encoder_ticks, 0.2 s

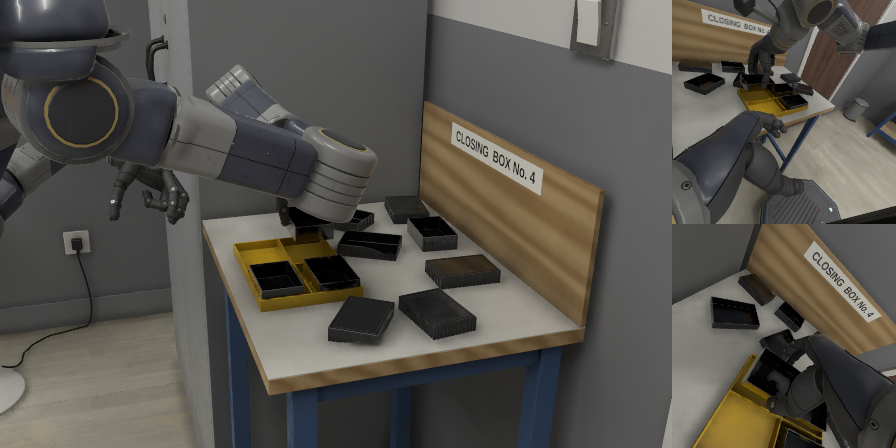R joints -3 69 -82 85 31 -99 92, 481 77 76, 0 0 -100, 98 -19 0, 58, tips 15 9 124, 24 83 125, 6 82 125, -10 42 56, -22 42 51. L joints -42 -22 80 115 88 -112 -15, 244 199 81, -38 -69 -62, -88 48 0, 77, tips 15 -1 124, 24 -92 125, 6 -92 125, -10 -40 66, -21 -39 60. Torso joints 578. Base. Camera -38 -952 514, 45 81 -37, 88 -48 1
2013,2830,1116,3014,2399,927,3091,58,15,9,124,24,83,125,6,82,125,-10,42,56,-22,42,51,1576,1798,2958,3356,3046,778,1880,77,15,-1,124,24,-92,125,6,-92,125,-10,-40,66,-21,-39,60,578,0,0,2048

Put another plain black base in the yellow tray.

2013,2828,1115,3013,2397,929,3091,43,15,25,123,23,76,125,6,73,123,-11,42,57,-22,42,51,1576,1798,2958,3355,3046,778,1880,77,15,0,124,24,-93,125,6,-93,125,-10,-40,65,-21,-39,60,578,0,0,2048
